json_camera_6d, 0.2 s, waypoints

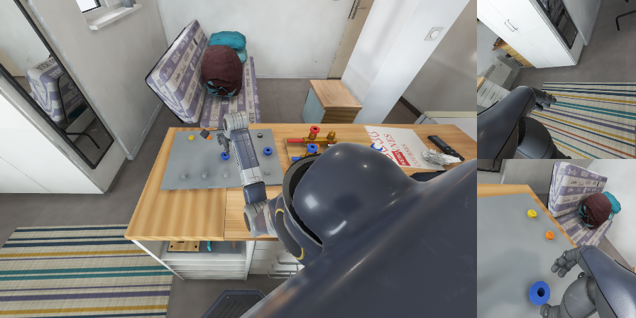R -62 -53 802, 0 67 75, -35 -70 62, 51, tips 15 14 124, 24 80 126, 7 80 126, -10 40 66, -21 39 59. L -508 350 335, 0 67 74, 71 53 -47, 96, tips 15 12 123, 21 -106 124, 4 -106 125, -13 -107 122, -28 -104 102. Base. Head -45 48. Camera 1549, 0 -67 -74
{"right": {"position": [-0.062, -0.053, 0.802], "rotation": [-0.936, 0.264, -0.234, -0.352, -0.698, 0.624], "gripper": 0.051, "thumb": [0.015, 0.014, 0.124], "index": [0.024, 0.080, 0.126], "middle": [0.007, 0.080, 0.126], "ring": [-0.010, 0.040, 0.066], "little": [-0.021, 0.039, 0.059]}, "left": {"position": [-0.508, 0.350, 0.335], "rotation": [0.708, -0.525, 0.472, 0.706, 0.526, -0.474], "gripper": 0.096, "thumb": [0.015, 0.012, 0.123], "index": [0.021, -0.106, 0.124], "middle": [0.004, -0.106, 0.125], "ring": [-0.013, -0.107, 0.122], "little": [-0.028, -0.104, 0.102]}, "base": [0.000, 0.000, 0.000], "head": [-0.784, 0.837]}

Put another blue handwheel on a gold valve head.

{"right": {"position": [-0.062, -0.045, 0.812], "rotation": [-0.936, 0.264, -0.233, -0.352, -0.698, 0.624], "gripper": 0.051, "thumb": [0.015, 0.013, 0.124], "index": [0.024, 0.080, 0.126], "middle": [0.007, 0.080, 0.126], "ring": [-0.010, 0.040, 0.066], "little": [-0.021, 0.039, 0.059]}, "left": {"position": [-0.509, 0.350, 0.335], "rotation": [0.708, -0.524, 0.473, 0.706, 0.526, -0.474], "gripper": 0.096, "thumb": [0.015, 0.012, 0.123], "index": [0.021, -0.106, 0.124], "middle": [0.004, -0.106, 0.125], "ring": [-0.013, -0.107, 0.122], "little": [-0.028, -0.104, 0.102]}, "base": [0.000, 0.000, 0.000], "head": [-0.783, 0.837]}
